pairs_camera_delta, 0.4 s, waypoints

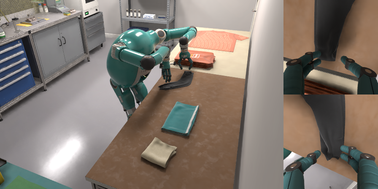R 188 -120 1789, 6 91 41, 27 38 -89, 51, tips 0 -35 146, 12 33 146, -12 33 147. L 372 -227 1957, 16 86 49, -95 0 31, 50, tips 0 35 145, 12 -33 146, -12 -33 147. Base. Camera 1738, -3 -85 -53

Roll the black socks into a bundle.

R: position x=-7 y=-20 z=-23 rotation rx=+0.7 ry=-23.3 rz=-12.3 thumb thumb_x=+0 thumb_y=-1 thumb_z=-1 index index_x=+0 index_y=+0 index_z=+0 middle middle_x=+0 middle_y=+0 middle_z=+0 | L: position x=+8 y=-27 z=-15 rotation rx=-2.1 ry=-23.0 rz=-11.9 grip=+1 thumb thumb_x=+0 thumb_y=+0 thumb_z=+0 index index_x=+0 index_y=+0 index_z=+0 middle middle_x=+0 middle_y=+0 middle_z=+0 | base forward=+0 left=+0 turn_left=+0.0
